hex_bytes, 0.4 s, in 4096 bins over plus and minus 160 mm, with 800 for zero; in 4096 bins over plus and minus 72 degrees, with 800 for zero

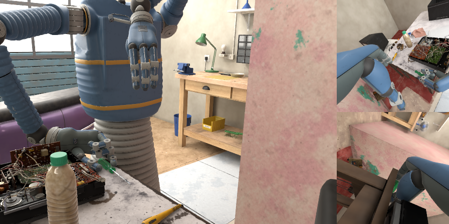R -224 448 953, 67 19 -72, 74 -1 68, 17, tips 26 45 198, 28 105 200, 11 69 115, -18 63 103. L -114 147 1047, 0 100 0, -19 0 98, 154, tips 26 17 196, 37 -167 198, 7 -168 200, -22 -169 194. Camera 464, 1 25 97, 100 -2 0

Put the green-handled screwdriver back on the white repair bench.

62B811798800800800E1E8057F38067FB80F7F97FF7FC82380080280C800800800800800800000800800800800800800800800800800800800
